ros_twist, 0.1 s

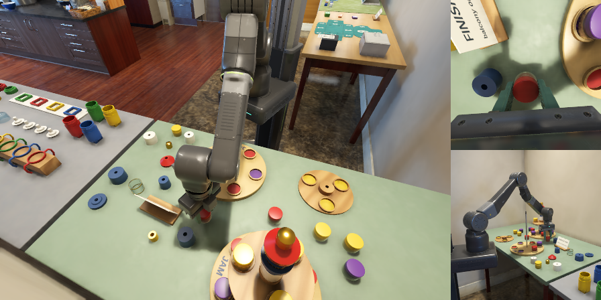R 624 240 50, 0 0 -100, -100 -3 0, 40. Base. Camera 799 498 626, -51 -48 -72, -66 75 -3

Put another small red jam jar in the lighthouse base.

twist: {linear: {x: -0.141, y: 0.002, z: 0.134}, angular: {x: -0.01, y: 0.04, z: 0.63}}
gripper: {position: 0.029}
cmd_vel: {linear: {x: 0.000, y: 0.000}, angular: {z: 0.00}}
